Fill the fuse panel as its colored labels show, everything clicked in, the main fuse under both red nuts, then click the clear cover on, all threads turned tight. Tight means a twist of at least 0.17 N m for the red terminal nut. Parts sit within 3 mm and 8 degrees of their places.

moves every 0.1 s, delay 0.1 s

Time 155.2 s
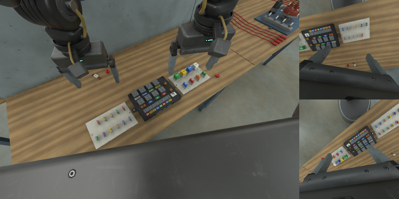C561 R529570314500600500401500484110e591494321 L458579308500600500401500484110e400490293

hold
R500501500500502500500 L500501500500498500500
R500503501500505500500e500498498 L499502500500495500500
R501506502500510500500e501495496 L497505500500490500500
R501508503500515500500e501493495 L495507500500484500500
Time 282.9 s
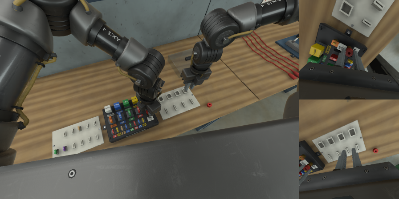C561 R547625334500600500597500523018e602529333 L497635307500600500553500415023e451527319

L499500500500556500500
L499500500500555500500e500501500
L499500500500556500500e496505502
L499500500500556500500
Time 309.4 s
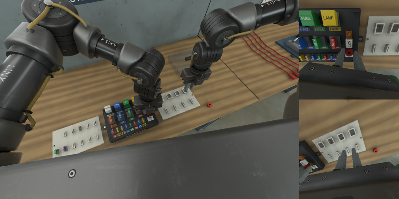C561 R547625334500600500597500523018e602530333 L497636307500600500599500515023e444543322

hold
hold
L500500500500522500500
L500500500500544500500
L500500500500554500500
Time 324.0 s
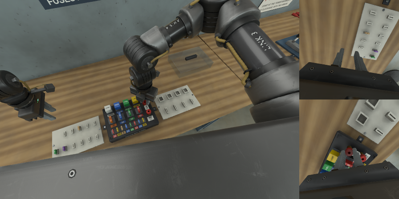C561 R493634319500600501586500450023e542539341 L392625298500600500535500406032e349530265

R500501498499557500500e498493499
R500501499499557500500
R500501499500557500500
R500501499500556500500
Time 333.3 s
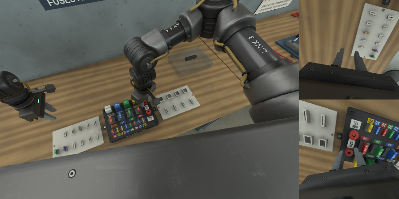C561 R493636319500600500435500424032e543544342 L392626298500600500535500406032e349530265

R500499500500457500500e499492500
R500499500500445500500
R500500499500443500500
R500501499500442500500e496491498
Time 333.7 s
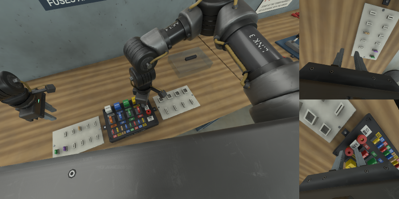C561 R493636319500600500490500401032e543542342 L392626298500600500535500406032e349530265

R500500500500442500500
R501499500500443500500
R501499500500443500500
R501500500500443500500e496490498
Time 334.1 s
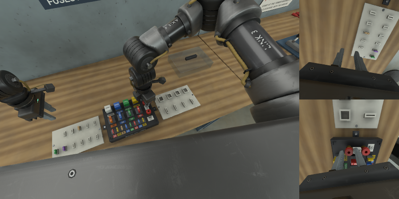C561 R493635319500600500566500425032e541538341 L392625298500600500535500406032e349530265

R500500500500444500500
R500500500500444500500
R500500500500442500500
R500500500500443500500
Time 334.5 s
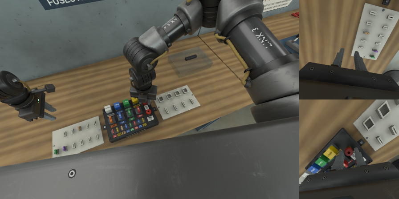C561 R493636319501600500600499496032e540535340 L392625298500600500535500406032e349530265

R500500500500443500500e495491497
R501500500500443500500
R500499500500443500500
R500500499499443500500e496492497
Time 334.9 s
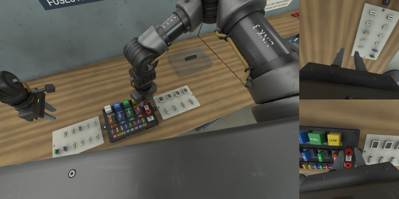C561 R493636319500600501571499570032e538532339 L392626298500600500535500406032e349530265

R500500500499444500500
R500500501500443500500
R500499500500443500500
R500499500500443500500e496492497
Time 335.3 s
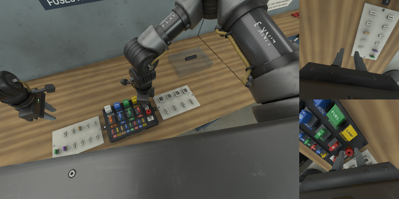C561 R493636319500600500498500600032e537528338 L392625298500600500535500406032e349530265

R500500500500443500500
R500500500500443501500e496491496
R501500500500442500500
R500499500500442500500
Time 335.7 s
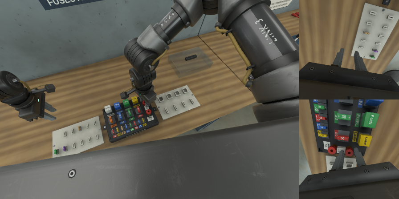C561 R493635319500600500426499567032e535525337 L392625298500600500535500406032e349530265

R500500499499443500500
R500500500499444500500e495492496
R500500500500446500500
R500500500500465500500
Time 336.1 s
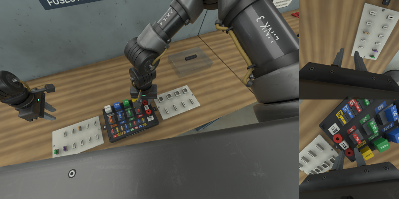C561 R493636319500600500400500492032e533522335 L392625298500600500535500406032e349530265

R501500499500486500500
hold
R500500501500500500468
R500500500500501500500
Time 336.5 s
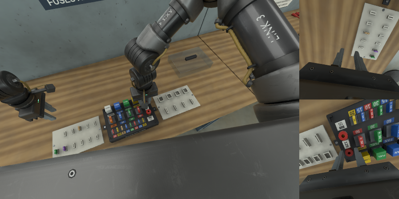C561 R493636319500600500404500471032e533521335 L392626298500600500535500406032e349530265

hold
hold
hold
hold
R500500500500523500500
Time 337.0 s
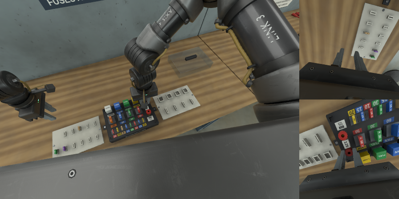C561 R493636319500600500404500471023e532521335 L392625298500600500535500406032e349530265

R500500500500545500500
R500500500500556500500e504506503
R500500500500556500500
R500500500500557500500
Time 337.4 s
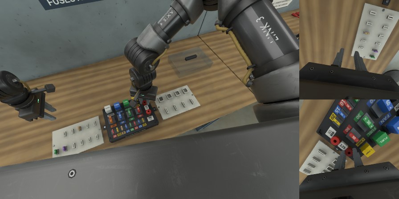C561 R492636319500600500405500531023e534523336 L392625298500600500535500406032e349530265

R501500500500558500500
R501500500500558500500
R501500500500558500500e504506503
R501500500500557500500
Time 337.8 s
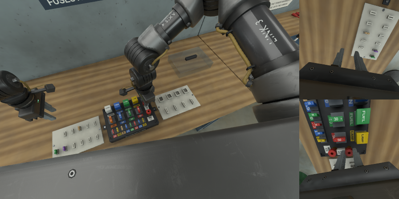C561 R493636319499600500458500591023e536526337 L392625298500600500535500406032e349530265

R501500500500557500500
R501500499500557500500
R501500499500557500500e502506502
R501500499500557500500
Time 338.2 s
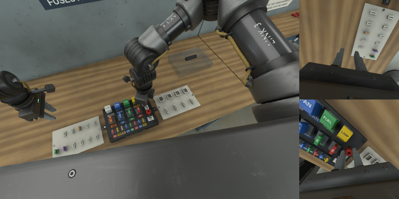C561 R493636319500600500537500593023e538530339 L392625298500600500535500406032e349530265

R501500499500557500500
R501500499500557500500
R501500499500558499500e502507502
R501500499500557499500
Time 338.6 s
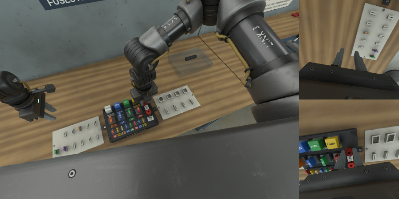C561 R493636319500600500593500536023e540533340 L392626298500600500535500406032e349530265

R501500499500556500500
R501500499500556500500e502505501
R500500499499557500500
R500500499499557500500
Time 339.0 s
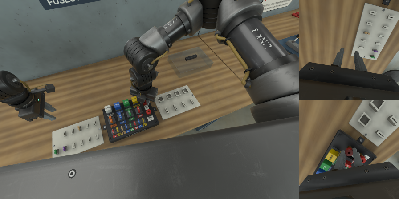C561 R493635319500600500591500458023e541536340 L392625298500600500535500406032e349530265

R500500499500557500500
R500500499500557500500
R500500499500557500500e503506502
R500500499499557500500
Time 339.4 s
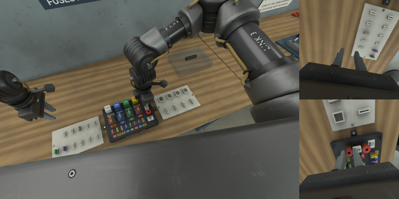C561 R493635319500600500531500405023e542539341 L392625298500600500535500406032e349530265

R500500499499557500500
R500500499500557500500
R500500499500553500500e500502500
R500500499500535500500e498495499
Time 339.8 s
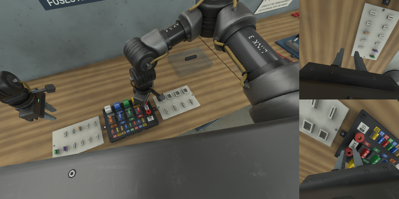C561 R493636319500600500452500412023e543543342 L392626298500600500535500406032e349530265

hold
hold
R500500500500500500500
R500500500500500500510
hold
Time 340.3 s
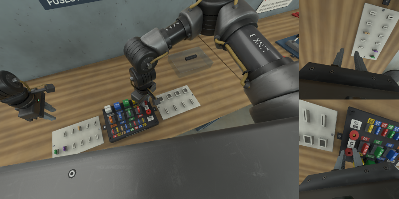C561 R493636319500600500435500424023e543541342 L392625298500600500535500406032e349530265

hold
hold
R500500500500496500500
R500500499500477500500
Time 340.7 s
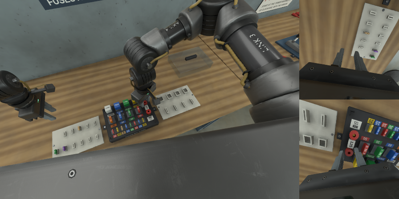C561 R493636319500600500435500424033e543542342 L392625298500600500535500406032e349530265

R500500499500457500500
R500499500500446500500e498491499
R501499501500443500500
R501500500500442500500
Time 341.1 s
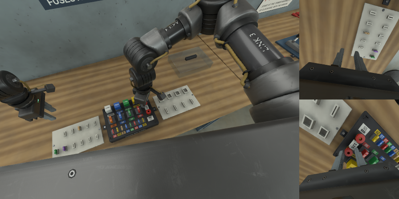C561 R493636319500600500480500402033e542540341 L392625298500600500535500406032e349530265

R500500500500442500500e496490498
R500500500500442500500
R500500500500443500500
R500500499500443500500
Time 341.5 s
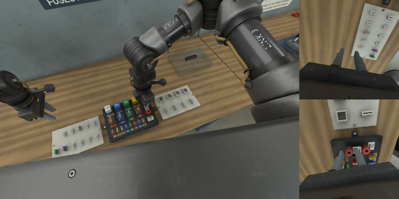C561 R493636319500600500558500418033e541536340 L392625298500600500535500406032e349530265

R501499500500443500500e495491497
R501500500500442500500
R500500500500442500500
R500500500500443500500e495492497
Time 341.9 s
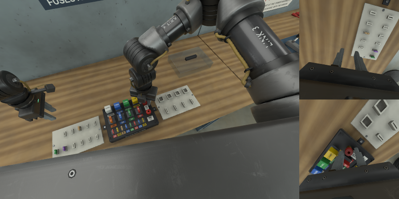C561 R493636319501600500599499487033e539533340 L392625298500600500535500406032e349530265

R500499500500443500500
R500500500500443500500
R500500500500442500500e498491498
R500500500500443500500
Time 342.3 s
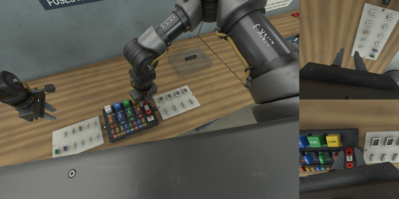C561 R493636319500600501577499563033e538530339 L392626298500600500535500406032e349530265

R500499500500443500500
R500500500500444500500e496491497
R500500500500443500500
R500500500500443500500
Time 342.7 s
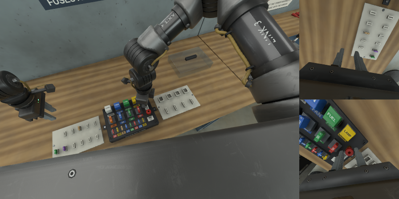C561 R493636319500600501507499600033e536527337 L392625298500600500535500406032e349530265

R500500500499443500500e496492496
R501500500500443500500
R500499500500444500500
R500499500500444500500
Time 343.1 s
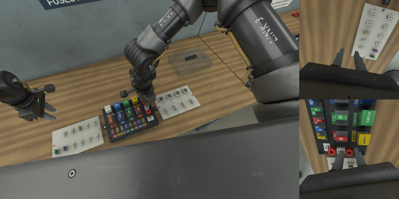C561 R493636319500600500432500573033e534523336 L392625298500600500535500406032e349530265

R500500500500443500500e495491496
R500500499500442500500
R501500500500447500500
R501500500500465500500
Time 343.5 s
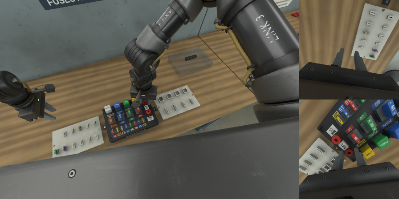C561 R493636319499600500400499501033e532520334 L392625298500600500535500406032e349530265

hold
R500500500
R500500500500500500467
hold
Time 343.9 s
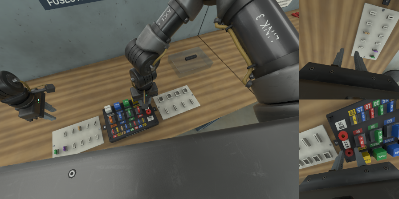C561 R493636319499600500405499470033e531519334 L392625298500600500535500406032e349530265

hold
hold
hold
hold
R500500500500523500500
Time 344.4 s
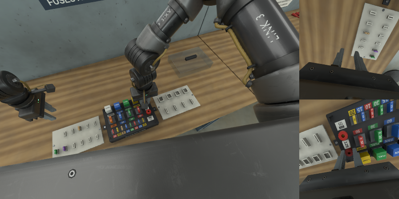C561 R493636319499600500405499470023e531519334 L392625298500600500535500406032e349530265

R500500500500546500500e504504503
R500500500500557500500
R500500500500557500500
R501500500500557500500
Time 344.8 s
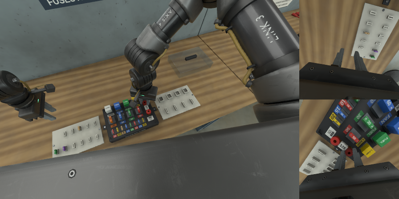C561 R493636319500600500405499530023e532521335 L392625298500600500535500406032e349530265

R501500500500557500500e504506503
R501500500500557500500
R501500500500558500500
R501500500500558500500
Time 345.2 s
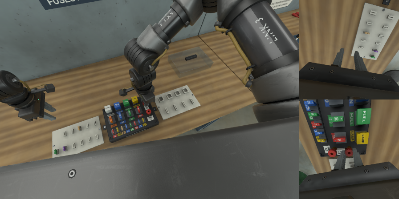C561 R493636319500600501457499590023e534524336 L392625298500600500535500406032e349530265

R501500500500556500500e504506503
R501500499500557500500
R501500499500557500500
R501500499500557500500
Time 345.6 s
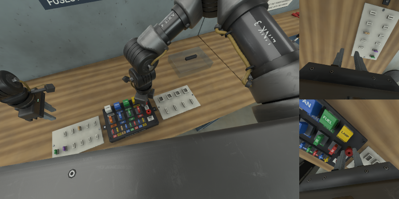C561 R493636319500600500537500593023e536527338 L392625298500600500535500406032e349530265

R501500499500556500500e504506503
R501500499500556500500
R501500499500558500500
R501500499500557500500
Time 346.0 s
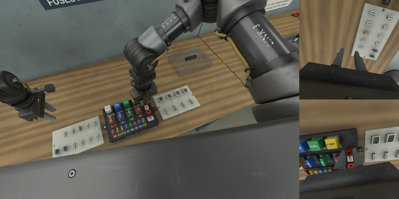C561 R493636319500600500593500538023e538531339 L392626298500600500535500406032e349530265

R501500499500557500500e503507502
R501500499500557500500
R500500499500557500500
R500500499500557500500e502506501
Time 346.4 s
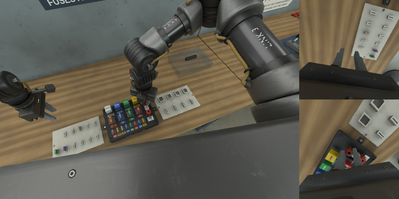C561 R493636319500600500590500457023e540535340 L392626298500600500535500406032e349530265

R500500499500557500500
R500500499500557500500
R500500499500556500500
R500500499500557500500
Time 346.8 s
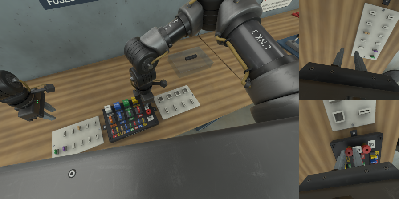C561 R493636319500600500532500405023e541537341 L392625298500600500535500406032e349530265

R500500499499558500500e502506501
R500500499499557500500
R500500499499553500500
R500500499499535500500
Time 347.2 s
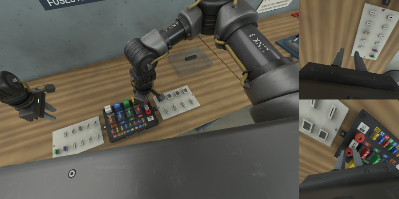C561 R493636319500600500453500412023e542541342 L392626298500600500535500406032e349530265

hold
hold
hold
R500500500499500500510
hold
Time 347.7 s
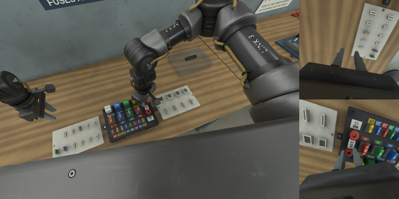C561 R493636319500600500435500424023e543543342 L392626298500600500535500406032e349530265

hold
hold
hold
hold
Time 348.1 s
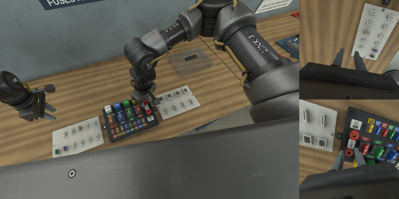C561 R493636319500600499435500424033e543543342 L392626298500600500535500406032e349530265

R500500499500489500500
R500500499500468500500
R500500500500452500500e497491499
R500500500500447500500
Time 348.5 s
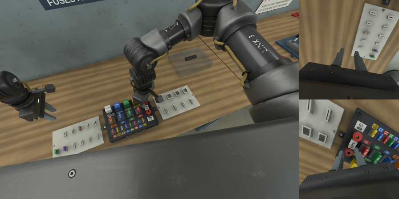C561 R493636319500600499460500408033e543542342 L392626298500600500535500406032e349530265

R501500500500447500500
R501500500500446500500
R501500500500445500500e496491498
R500499500500446500500
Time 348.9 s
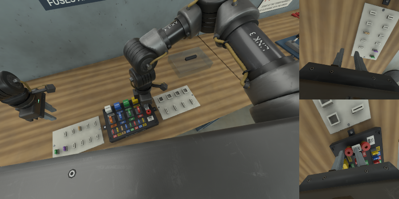C561 R493636319501600500535499406033e541539341 L392626298500600500535500406032e349530265

R501499500500447500500
R500500500500447501500
R500500500500447501500e498490498
R500500500500447500500
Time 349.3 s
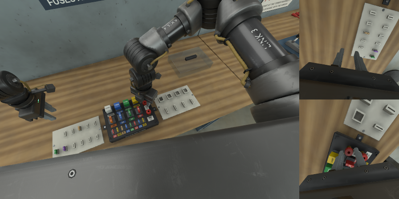C561 R493636319500600500590500457033e540536340 L392625298500600500535500406032e349530265

R500500500500446500500
R500499500500446500500
R501499500500446500500e495492497
R501500500500446500500
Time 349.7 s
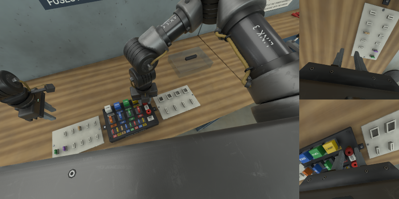C561 R493636319500600500595500531033e539532339 L392625298500600500535500406032e349530265

R500500500500447500500
R500500500500447500500e496491497
R500499500500447500500
R500499500500447500500
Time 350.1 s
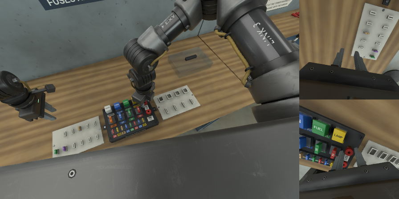C561 R493636319500600500546499589033e537529338 L392626298500600500535500406032e349530265

R500500500500447500500
R500500500500446500500e496492497
R500500500500458500500
R500499500499479500500
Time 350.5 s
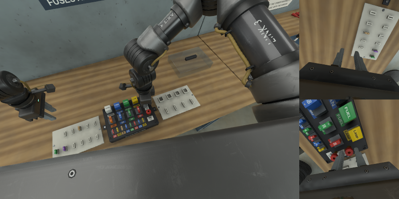C561 R493636319500600501473499596033e535526337 L392626298500600500535500406032e349530265

R500500500499494500500
hold
R501500500500500500467
hold
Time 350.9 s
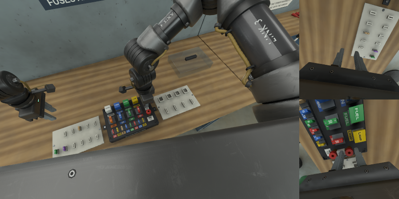C561 R493636319500600500463500593033e535525337 L392626298500600500535500406032e349530265

hold
hold
R500500499
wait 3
R500500499500522500500
